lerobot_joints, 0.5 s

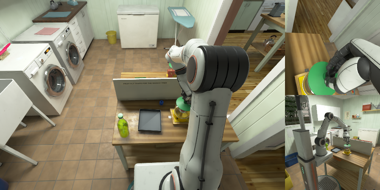R joints 4 25 97 -59 103 111, 531 -149 212, 1 -1 -100, -75 -67 0, 19, tips 21 46 176, 33 84 178, 9 87 178, -14 61 79, -31 60 72. Torso joints 526. Base. Camera 21 153 827, 67 -3 -74, -4 -100 0
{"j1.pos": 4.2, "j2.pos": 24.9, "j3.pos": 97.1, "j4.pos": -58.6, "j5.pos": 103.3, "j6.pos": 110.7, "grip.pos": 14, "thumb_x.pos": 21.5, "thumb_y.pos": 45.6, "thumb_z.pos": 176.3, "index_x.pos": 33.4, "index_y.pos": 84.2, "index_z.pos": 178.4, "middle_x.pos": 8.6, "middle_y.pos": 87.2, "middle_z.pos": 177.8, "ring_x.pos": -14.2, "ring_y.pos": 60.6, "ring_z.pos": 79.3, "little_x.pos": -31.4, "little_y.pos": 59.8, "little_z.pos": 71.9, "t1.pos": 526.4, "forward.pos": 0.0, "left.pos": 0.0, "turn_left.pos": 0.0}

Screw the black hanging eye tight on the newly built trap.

{"j1.pos": 15.8, "j2.pos": 36.3, "j3.pos": 79.4, "j4.pos": -43.4, "j5.pos": 126.6, "j6.pos": 137.2, "grip.pos": 3, "thumb_x.pos": 22.8, "thumb_y.pos": 54.5, "thumb_z.pos": 174.1, "index_x.pos": 32.6, "index_y.pos": 79.6, "index_z.pos": 177.1, "middle_x.pos": 8.2, "middle_y.pos": 81.8, "middle_z.pos": 175.8, "ring_x.pos": -14.3, "ring_y.pos": 60.9, "ring_z.pos": 78.8, "little_x.pos": -30.8, "little_y.pos": 59.8, "little_z.pos": 72.0, "t1.pos": 526.4, "forward.pos": 0.0, "left.pos": 0.0, "turn_left.pos": 0.0}
